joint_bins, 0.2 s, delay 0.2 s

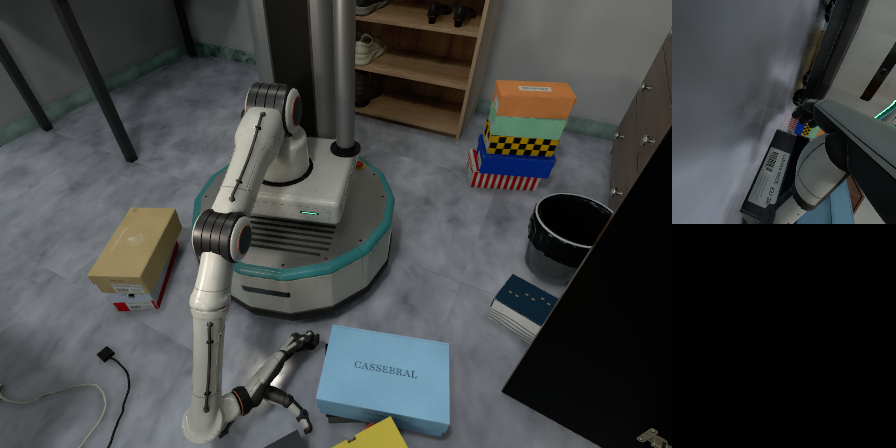R joints 3 101 47 -103 -121 -16, 476 173 37, -17 91 -39, -98 -19 -1, 136, tips 21 -44 155, 30 176 156, 6 177 157, -18 178 151, -41 170 128. Torso joints 6. Base. Camera 904 340 1060, -70 -16 -70, -20 98 -2

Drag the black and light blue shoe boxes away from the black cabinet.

124 126 133 129 133 125 255 128 128 128 128 128 128 128 128 128 128 128 128 128 128 128 128 128 128 128
